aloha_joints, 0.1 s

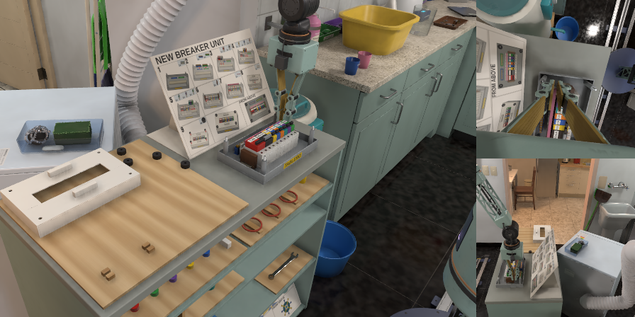R joints -4 37 116 0 27 94, 711 48 910, 0 0 -100, -100 0 0, 8. Torso joints 126. Base. Camera 84 1038 1511, 52 -65 -55, -75 -65 6
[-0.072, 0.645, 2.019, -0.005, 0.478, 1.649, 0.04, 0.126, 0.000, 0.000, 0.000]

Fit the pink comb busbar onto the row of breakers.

[-0.071, 0.644, 2.021, -0.003, 0.476, 1.646, 0.00, 0.126, 0.000, 0.000, 0.000]
